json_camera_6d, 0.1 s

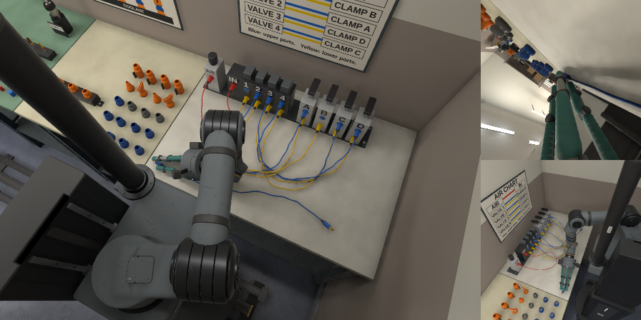R -274 6 1058, -84 -5 54, 45 48 75, 27. Base. Camera 979, -5 -41 -91
{"arm": {"position": [-0.274, 0.006, 1.058], "rotation": [0.298, -0.875, 0.382, 0.448, 0.482, 0.753], "gripper": 0.027}, "base": [0.000, 0.000, 0.000]}

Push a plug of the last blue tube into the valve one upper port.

{"arm": {"position": [-0.275, 0.007, 1.063], "rotation": [0.298, -0.875, 0.382, 0.448, 0.482, 0.753], "gripper": 0.000}, "base": [0.000, 0.000, 0.000]}
